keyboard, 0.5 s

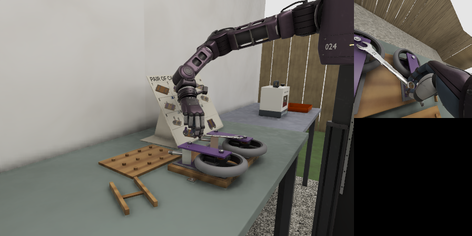R 63 209 751, 1 100 -3, 27 -3 -96, 12, tips 13 26 104, 20 51 105, 5 51 105, -8 35 48, -18 34 43. Base. Camera 307, 0 21 98, 100 -1 0

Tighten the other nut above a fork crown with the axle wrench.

> d17 s50 q16 x12
